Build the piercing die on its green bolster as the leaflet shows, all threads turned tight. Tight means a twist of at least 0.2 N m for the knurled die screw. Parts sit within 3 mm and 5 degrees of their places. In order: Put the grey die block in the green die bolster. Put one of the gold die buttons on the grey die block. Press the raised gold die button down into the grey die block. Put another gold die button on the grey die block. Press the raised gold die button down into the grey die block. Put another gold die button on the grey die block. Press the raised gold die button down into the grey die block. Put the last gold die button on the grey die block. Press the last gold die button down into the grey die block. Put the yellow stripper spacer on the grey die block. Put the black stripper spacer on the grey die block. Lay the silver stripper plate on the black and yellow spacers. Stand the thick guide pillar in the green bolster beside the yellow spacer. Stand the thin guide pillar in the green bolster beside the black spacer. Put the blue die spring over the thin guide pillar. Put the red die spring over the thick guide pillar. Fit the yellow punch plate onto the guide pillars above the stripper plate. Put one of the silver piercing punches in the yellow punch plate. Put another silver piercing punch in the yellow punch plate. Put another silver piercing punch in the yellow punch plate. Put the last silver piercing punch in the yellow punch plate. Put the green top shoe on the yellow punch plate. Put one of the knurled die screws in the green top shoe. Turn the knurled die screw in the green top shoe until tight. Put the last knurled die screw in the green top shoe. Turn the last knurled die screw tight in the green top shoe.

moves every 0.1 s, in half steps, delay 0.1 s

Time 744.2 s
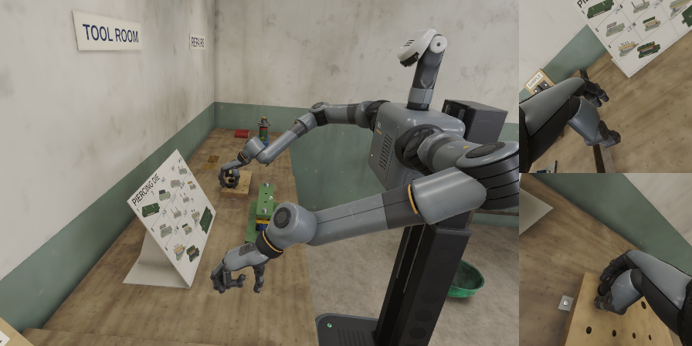C523 R473647569499600500405499531031t517522623i526570625m506570624r487540567e574566599 L496633394500600501600500495065t517494623i527413625m506413625r487460566e595542363

R500500500t500503500i499494500m500495500
Rt500504500i499494500m500495500
Ri499494500m500495500
Rt500499500i500496500m500501500
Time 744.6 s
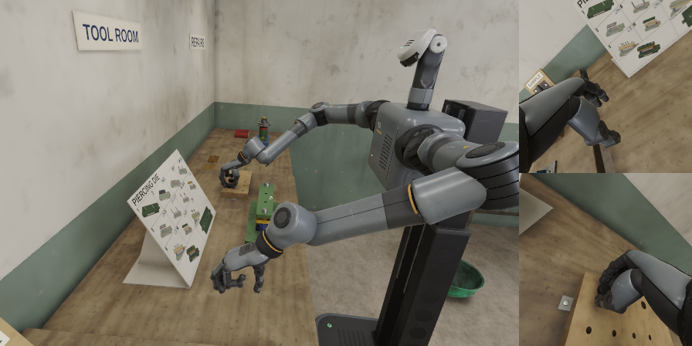C523 R473647569499600500405499531022t517525623i525563625m506564625r487540567e574567599 L496633394500600501600500495065t517494623i527413625m506413625r487460566e595542363

Rt500505499i500497499m500498499r500500499
Rt501512497i500495497m500495497r500500497
Ri500495498
R500496500i500494498m500494498r500500497
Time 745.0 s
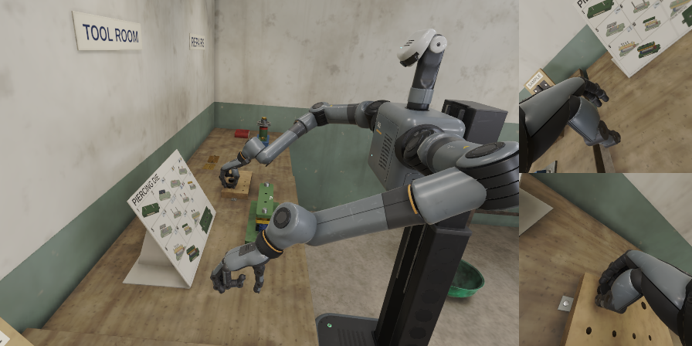C523 R473647569499600500405499531021t517525623i525562625m506564625r487540566e574567599 L496633394500600501600500495065t517494623i527413625m506413625r487460566e595542363

R500486500r500500497
R501470499r500500497
R503454497r500500497
R508442489t501511498m500494498r500500497e509464511
